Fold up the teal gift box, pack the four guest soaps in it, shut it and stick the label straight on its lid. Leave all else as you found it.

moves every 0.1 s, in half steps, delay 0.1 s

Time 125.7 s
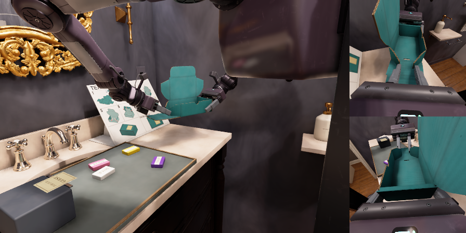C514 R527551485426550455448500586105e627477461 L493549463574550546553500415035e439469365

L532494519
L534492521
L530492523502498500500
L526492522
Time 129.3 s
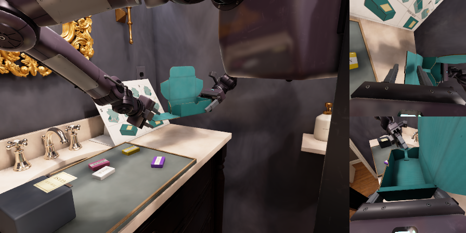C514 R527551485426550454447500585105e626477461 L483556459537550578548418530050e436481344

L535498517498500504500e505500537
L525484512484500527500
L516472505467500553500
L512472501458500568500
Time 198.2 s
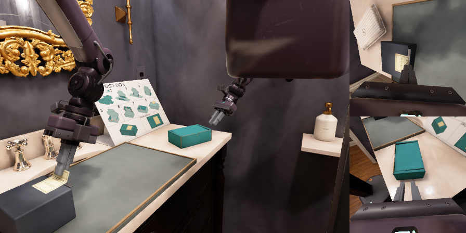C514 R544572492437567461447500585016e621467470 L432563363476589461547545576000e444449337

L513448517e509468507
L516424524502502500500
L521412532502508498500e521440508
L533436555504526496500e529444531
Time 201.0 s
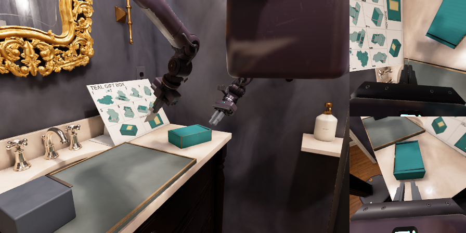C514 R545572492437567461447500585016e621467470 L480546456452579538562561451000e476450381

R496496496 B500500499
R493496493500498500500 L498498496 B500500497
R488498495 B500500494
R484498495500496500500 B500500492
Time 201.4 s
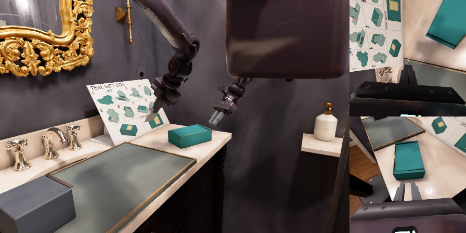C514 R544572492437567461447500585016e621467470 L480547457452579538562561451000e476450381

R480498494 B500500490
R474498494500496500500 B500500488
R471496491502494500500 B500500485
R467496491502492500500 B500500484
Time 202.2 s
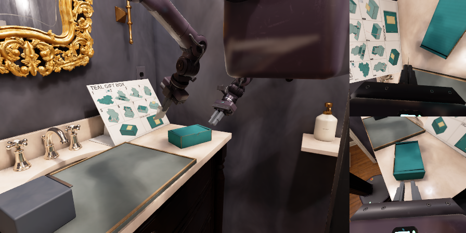C514 R544572492437567460447500585016e622468470 L489547464455579542557561446000e479450389

R457496490500492500500 B500500478
R453496490500492500500 B500500477
R453498488502490500500 B500500476
R455498488502490500500 B500500476
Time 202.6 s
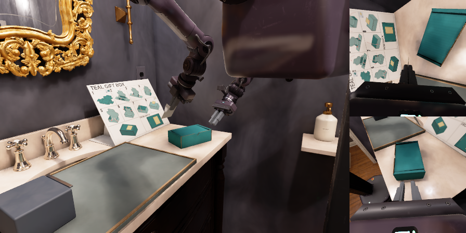C514 R544572492437567460447500585016e622469468 L497547469458579545554561442000e482450394

R455498488500492500500 B500500477
R455498490500492500500 B500500478
R457496490500492500500 B500500478
R459496490500492500500 B500500479
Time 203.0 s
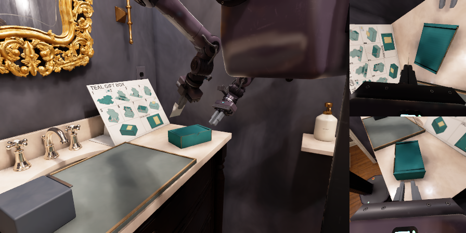C514 R544572492437567461447500585016e623470466 L506547473462579548549561438000e485450400

R461498490500492500500 B500500480
R463498491502492500500 B500500481
R467498491502492500500 B500500483
R469498491500494500500 B500500485
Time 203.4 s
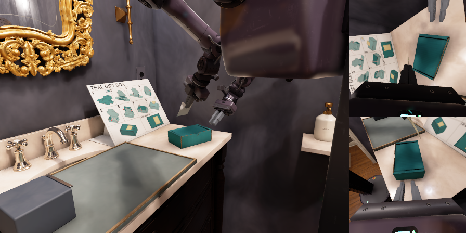C514 R545572492437567461447500585016e623471465 L514547477465579550545561435000e489450405

R473498492500496500500 B500500486
R477498492500496500500 B500500488
R480496494500496500500 B500500490
R486496495 B500500493
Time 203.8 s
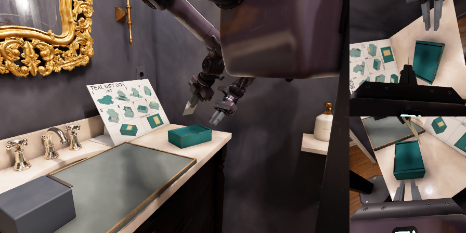C514 R545572492437567461447500585016e623472463 L520547479467579552543561433000e491450409

R490498495 B500500495
R494498495
hold
R498498496500498500500
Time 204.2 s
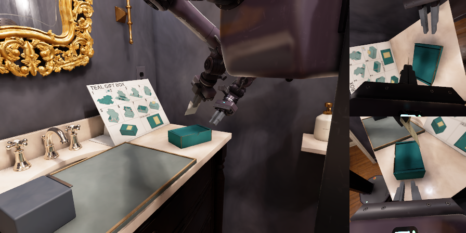C514 R545572492437567461448500585016e623472463 L522547480468579552541561433000e492450410

R500498498
R500498498
hold
hold
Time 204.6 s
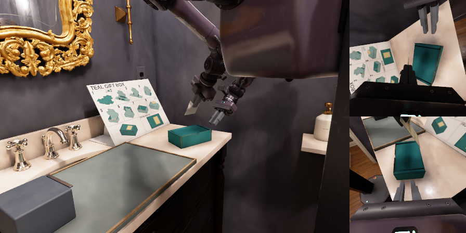C514 R545572492437567460447500585016e622473463 L522547480468579552541561433000e492450410

L498510496e494520501
L496524496e488540503
L494536495
L492540497
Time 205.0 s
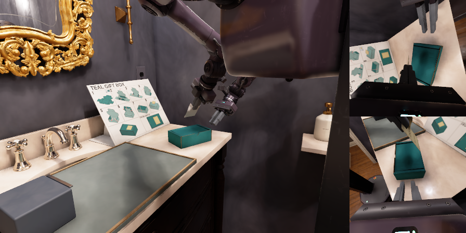C514 R545572492437567460447500585016e622473463 L522550480468579552542561433000e491454410

L494532497
L498524496500498500500e500530500
L498514496e496530502
L498506496e496520500
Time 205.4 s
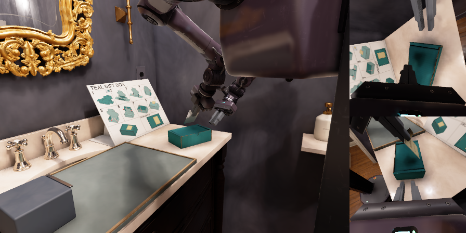C514 R545572492437567460447500585016e622473463 L521557480467579552542561433000e491461411

Le496514500
hold
hold
hold
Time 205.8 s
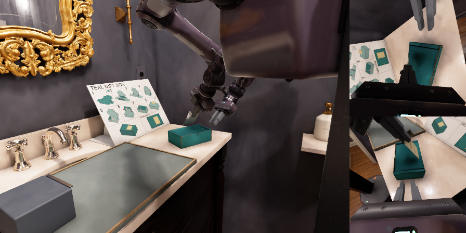C514 R545572492437567460447500585016e622473463 L521558480467579552542561433000e490462411

R484494495500498504484 L498506496
R468488493497496508500 L498512496
R457484490497494510500 L498514496
R453482490497492512500 L496514498502502500500
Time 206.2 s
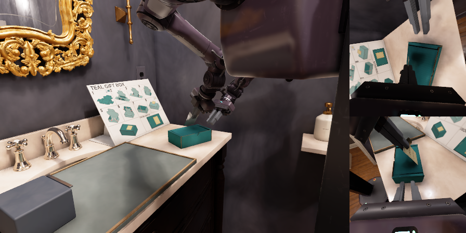C514 R540570491435564458445499584016e621474463 L521560480467579552542561433000e490463411

R451482490497492514500 L498514496
R453482490497494514500 L501516492500500500500
R463486491497496510500 L507520487e504524500
R475490492497496506500 L510524481e496534498
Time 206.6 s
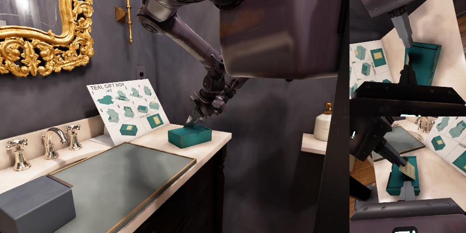C514 R529567490432556453441496580000e614478463 L521564479467579552542562433000e490467411

R471500483 L510530479e498534498
R464508477 L508532481
R468516477 L505520488
R479522484
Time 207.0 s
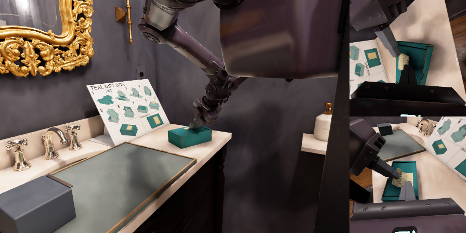C514 R523568487432555451440496580000e611480463 L523570476467579552542562433000e491472410

R491522491
R498516496
hold
R502508496
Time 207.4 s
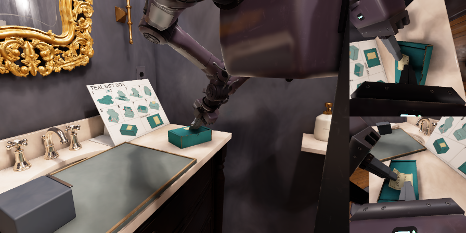C514 R521571485431554451440495580000e607483462 L523570476467579552542562433000e491472410

hold
hold
L498498496500500500512
hold
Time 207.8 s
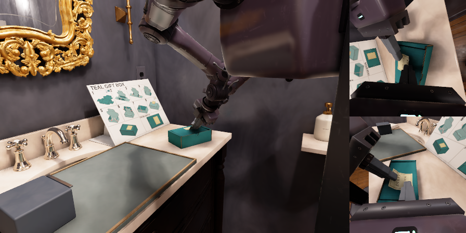C514 R521571486431554451440495580000e607484462 L523570476467579552542562433000e491472410

hold
hold
L498498498498500498500
L500502500491500493500
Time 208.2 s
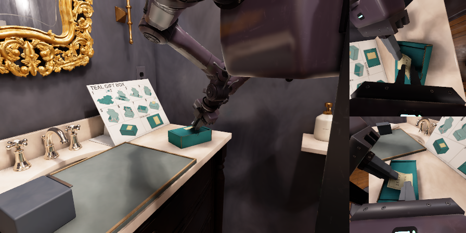C514 R521571486431554451440495580000e607484462 L523570475467579552542562433012e491472410

L500506500481498488500
L500506498477500486500
L500506496479500486500
L505502490487500491500
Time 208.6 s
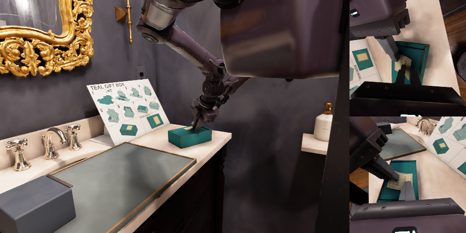C514 R521571486431554451440495580000e607484462 L523572476476589539547546425012e489472410

L508500483
L510498479
L510494479
L510488481506500503500
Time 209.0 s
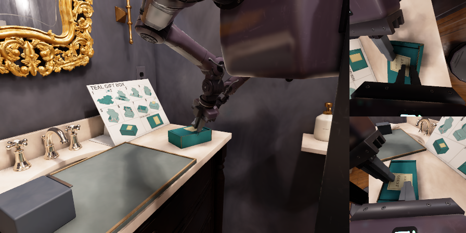C514 R521571486431554451440495580000e607484462 L525572472477590537548544424012e488472410

L507482485510500505500
L505486488507500507500
L503492494506500505500
hold
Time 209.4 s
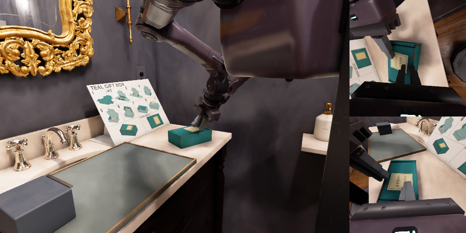C514 R521571486431554451440495580000e607484462 L527569470474587542546549426012e489471410

hold
L496498498
hold
L496496500502500500500
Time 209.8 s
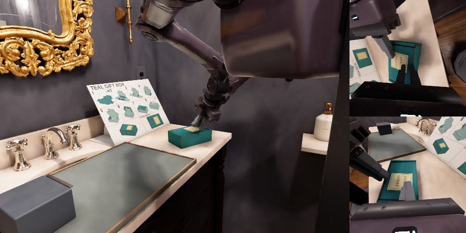C514 R521571486431554451440495580000e607484462 L527569470474587542546550427012e489471410

L485492509508500505500
L470486517515498509500
L463488531515498509500
L460494541513500507500
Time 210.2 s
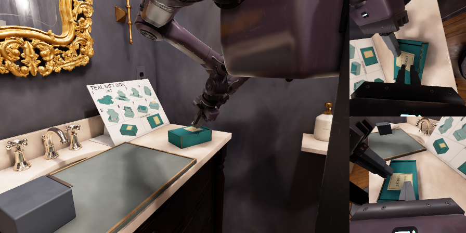C514 R521571486431554451440495580000e607484462 L523567473469582548544557431012e488470410

L464508543
L471522538
L484522521
L496516504
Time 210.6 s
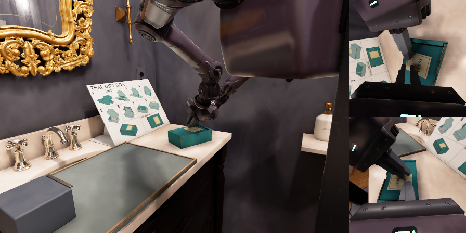C514 R521571486431554451440495580000e607484462 L516570482467579552542561433012e488471410

L507508487
L514504475
L519504468
L519504466498500500500
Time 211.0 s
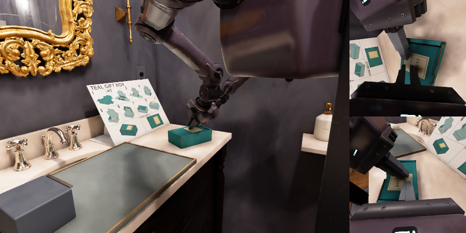C514 R521571486431554451440495580000e607484462 L518571479467578553542562434011e489472410

L519504466
L519504468
L512502477
L505502488
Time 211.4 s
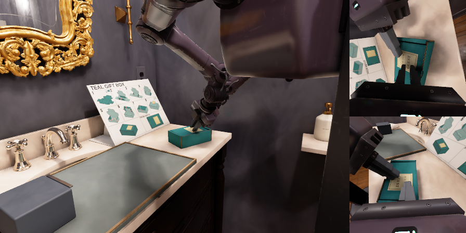C514 R521571486431554451440495580000e607484462 L521572474467578553542562434011e489473410

hold
hold
R506484497502500496540 L501478494498500500539
R514464497503502494540 L497454490
R536456505505504490540 L478444476
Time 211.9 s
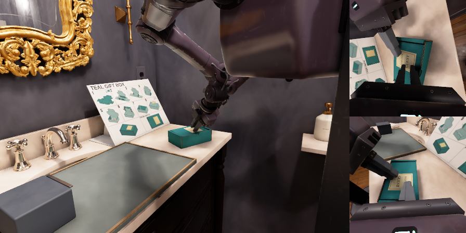C514 R522571486432555451440496580000e608482462 L521570473467579552542562433012e489472410

R561466510505506486540 L464448457
R571470514508508483540 L454454448
R571476514508506483530 L451460445
R569480516507506485500e536468497 L449462445
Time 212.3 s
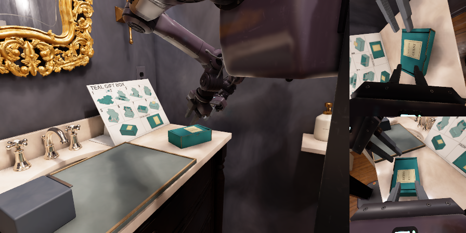C514 R533563488435563457443498582045e619470463 L515559466467579552542562433040e479464407

R561484514505506484500e531478493 L451462447
R536488505 L458468452500500500500
R510494499 L467474461
L480486476
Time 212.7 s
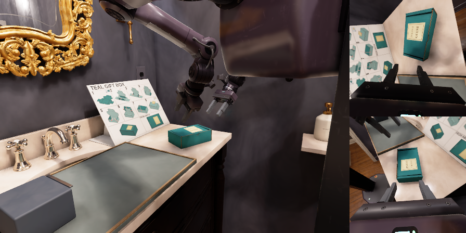C514 R546560492440570462446500584060e627464462 L504551454467579552542562433050e465456399

hold
hold
hold
hold
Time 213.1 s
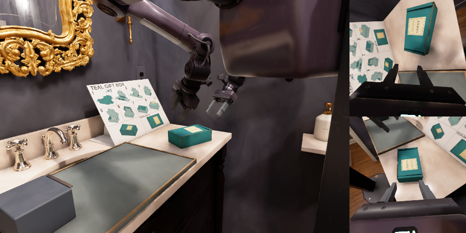C514 R545560492440570462446500584060e627464462 L502549452467579552542561433050e464456398

L498498496
hold
R496496496
hold
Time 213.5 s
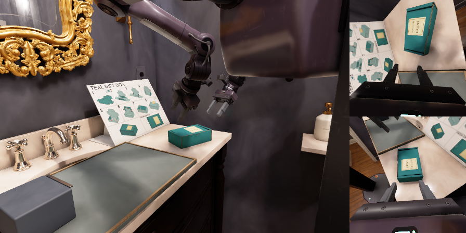C514 R545560492440570462446500584060e627464462 L502549452467579552542561433050e464456398

hold
hold
hold
hold
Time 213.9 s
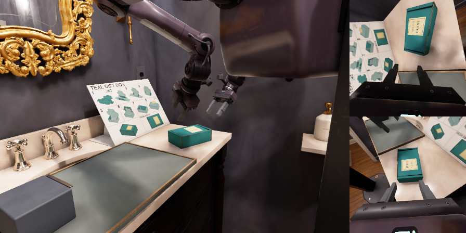C514 R545560492440570462446500584060e627464462 L502549452467579552542561433050e464456398

hold
hold
hold
hold
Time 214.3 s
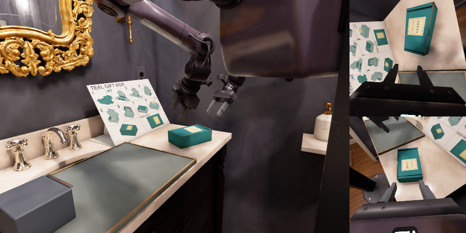C514 R545559492440570462446500584060e627464462 L502549452467579552542561433050e464456398

done
